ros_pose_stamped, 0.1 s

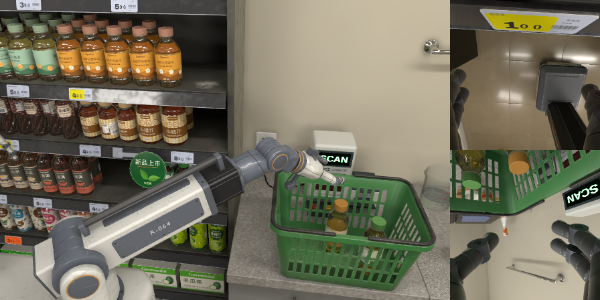R 446 -715 333, 54 -67 -51, 80 59 7, 59, tips 0 -39 145, 12 38 146, -12 38 146. L 531 414 239, 0 0 -100, 0 -100 0, 126, tips 0 75 145, 12 -74 147, -12 -74 147. Camera -427 -553 915, 85 13 -52, 15 -99 -1
right_pose: {position: {x: 0.4458, y: -0.7146, z: 0.3327}, orientation: {x: 0.406, y: 0.769, z: -0.195, w: 0.453}}
right_gripper: {position: 0.0595}
right_thumb: {thumb_x: 0.0000, thumb_y: -0.0388, thumb_z: 0.1450}
right_index: {index_x: 0.0115, index_y: 0.0379, index_z: 0.1461}
right_middle: {middle_x: -0.0115, middle_y: 0.0376, middle_z: 0.1465}
left_pose: {position: {x: 0.5315, y: 0.4142, z: 0.2395}, orientation: {x: 1.000, y: 0.000, z: -0.001, w: 0.000}}
left_gripper: {position: 0.1261}
left_thumb: {thumb_x: 0.0000, thumb_y: 0.0752, thumb_z: 0.1454}
left_index: {index_x: 0.0115, index_y: -0.0741, index_z: 0.1465}
left_middle: {middle_x: -0.0115, middle_y: -0.0741, middle_z: 0.1465}

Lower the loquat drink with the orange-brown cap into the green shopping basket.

finished: true
